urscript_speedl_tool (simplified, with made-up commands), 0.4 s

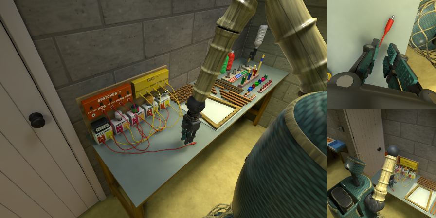R 135 690 600, -8 100 -5, 48 0 -88, 20. Camera 762, 0 63 78, 100 -1 0

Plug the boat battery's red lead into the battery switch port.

speedl(in_tool([0.019, 0.002, 0.043, 0.03, 0.00, 0.21]), a=5)
rq_move(209)
